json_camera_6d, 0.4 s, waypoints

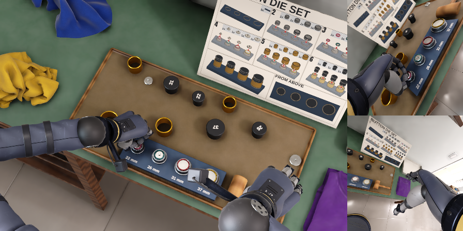R 158 153 944, 0 41 91, 65 -69 31, 96, tips 15 -12 123, 21 106 124, 4 106 125, -13 107 122, -28 104 102. L -97 74 1365, 0 41 91, -83 52 -23, 0, tips 18 -36 106, 19 -52 108, 7 -45 65, -10 -41 58, -22 -41 52. Camera 1321, 0 -41 -91
{"right": {"position": [0.158, 0.153, 0.944], "rotation": [-0.756, -0.596, 0.268, 0.654, -0.692, 0.306], "gripper": 0.096, "thumb": [0.015, -0.012, 0.123], "index": [0.021, 0.106, 0.124], "middle": [0.004, 0.106, 0.125], "ring": [-0.013, 0.107, 0.122], "little": [-0.028, 0.104, 0.102]}, "left": {"position": [-0.097, 0.074, 1.365], "rotation": [0.565, 0.754, -0.334, -0.825, 0.516, -0.229], "gripper": 0.000, "thumb": [0.018, -0.036, 0.106], "index": [0.019, -0.052, 0.108], "middle": [0.007, -0.045, 0.065], "ring": [-0.010, -0.041, 0.058], "little": [-0.022, -0.041, 0.052]}}

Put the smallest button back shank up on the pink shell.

{"right": {"position": [0.158, 0.153, 0.944], "rotation": [-0.757, -0.596, 0.268, 0.654, -0.692, 0.306], "gripper": 0.096, "thumb": [0.015, -0.012, 0.123], "index": [0.021, 0.106, 0.124], "middle": [0.004, 0.106, 0.125], "ring": [-0.013, 0.107, 0.122], "little": [-0.028, 0.104, 0.102]}, "left": {"position": [-0.097, 0.073, 1.363], "rotation": [0.565, 0.754, -0.334, -0.825, 0.516, -0.229], "gripper": 0.000, "thumb": [0.018, -0.035, 0.106], "index": [0.019, -0.053, 0.108], "middle": [0.007, -0.045, 0.065], "ring": [-0.010, -0.042, 0.058], "little": [-0.021, -0.040, 0.053]}}
